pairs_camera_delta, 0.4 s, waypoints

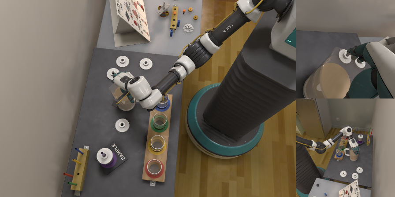R -114 -36 1202, -1 36 93, -64 -72 27, 96, tips 15 -21 119, 21 111 122, 4 107 125, -12 107 121, -28 106 101. Base. Camera 1275, 0 -36 -93

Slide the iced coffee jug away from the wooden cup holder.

position x=+2 y=+2 z=+6 rotation rx=-0.1 ry=+0.5 rz=-0.3 thumb thumb_x=-1 thumb_y=+23 thumb_z=+7 index index_x=-1 index_y=-13 index_z=+5 middle middle_x=+0 middle_y=-4 middle_z=+1 ring ring_x=+0 ring_y=-5 ring_z=+1 little little_x=+0 little_y=-4 little_z=+3 | base forward=-1 left=+0 turn_left=+0.0
